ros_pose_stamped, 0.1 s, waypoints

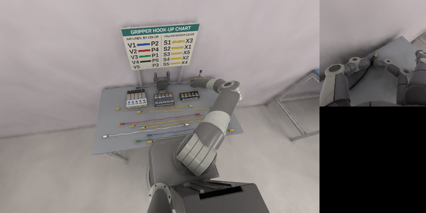R 797 -402 863, 58 -53 -61, -61 -79 10, 8, tips 0 -19 157, 30 117 163, 0 12 158, -30 125 157. Base. Camera 6 147 1763, 51 -8 -86, -15 -99 0
pose: {position: {x: 0.7968, y: -0.4015, z: 0.8627}, orientation: {x: 0.856, y: -0.270, z: 0.400, w: 0.186}}
gripper: {position: 0.0084}
thumb: {thumb_x: 0.0000, thumb_y: -0.0195, thumb_z: 0.1567}
index: {index_x: 0.0303, index_y: 0.1168, index_z: 0.1629}
middle: {middle_x: 0.0000, middle_y: 0.0122, middle_z: 0.1584}
ring: {ring_x: -0.0303, ring_y: 0.1250, ring_z: 0.1565}
base: {forward: 0.0000, left: 0.0000, turn_left: 0.000}

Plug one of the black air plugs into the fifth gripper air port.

pose: {position: {x: 0.7949, y: -0.4021, z: 0.8615}, orientation: {x: 0.856, y: -0.277, z: 0.402, w: 0.170}}
gripper: {position: 0.0053}
thumb: {thumb_x: 0.0000, thumb_y: -0.0177, thumb_z: 0.1567}
index: {index_x: 0.0303, index_y: 0.1172, index_z: 0.1625}
middle: {middle_x: 0.0000, middle_y: 0.0100, middle_z: 0.1575}
ring: {ring_x: -0.0303, ring_y: 0.1183, ring_z: 0.1623}
base: {forward: 0.0000, left: 0.0000, turn_left: 0.001}
